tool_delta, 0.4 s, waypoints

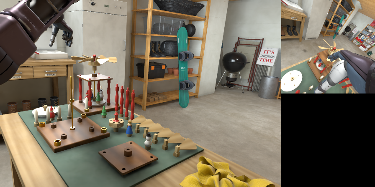R -354 55 955, -19 98 10, 44 -1 90, 81, tips 13 -11 103, 20 89 104, 5 90 105, -9 34 56, -18 33 50. Base. Camera 422, 1 26 96, 100 -6 0

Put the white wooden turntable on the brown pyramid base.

R510500531500502501481t500514501i500484501m500487500r500500501l501500500 B500500500
